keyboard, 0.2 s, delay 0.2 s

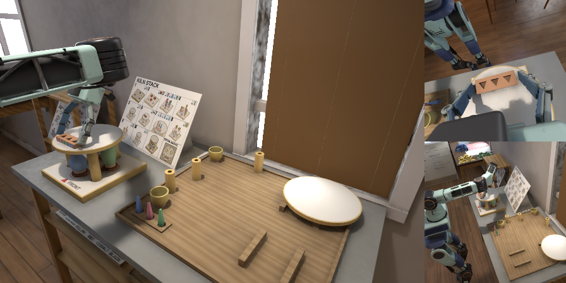R -451 370 783, -31 84 -45, -82 0 57, 116. Base. Camera 539, 1 44 90, 100 -2 0

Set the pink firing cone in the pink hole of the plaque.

> d7 r16 s5 e2 l1
